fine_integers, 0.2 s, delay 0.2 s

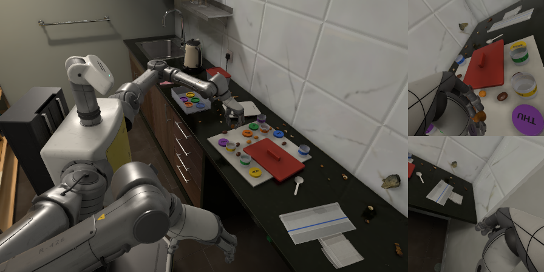R 402 -379 316, 0 0 -100, 100 0 0, 104, tips 9 -10 133, 25 112 135, 6 113 135, -11 113 131. L 573 409 87, 0 0 -100, -92 39 0, 16, tips 16 -35 134, 26 -67 135, 7 -66 135, -11 -44 66. Base. Camera 389 -676 855, 3 79 -61, 100 0 4
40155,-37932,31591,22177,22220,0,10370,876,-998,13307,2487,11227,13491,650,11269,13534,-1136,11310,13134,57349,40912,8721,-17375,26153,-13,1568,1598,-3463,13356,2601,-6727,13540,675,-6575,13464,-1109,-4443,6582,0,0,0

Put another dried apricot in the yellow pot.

40176,-37916,31589,22200,22221,-9,10370,876,-993,13308,2491,11221,13493,655,11266,13535,-1140,11305,13136,56016,31738,8805,-15075,27643,-66,10,1598,-3863,13356,2501,-6327,13440,674,-6372,13364,-1109,-4544,6410,-3,-1,2
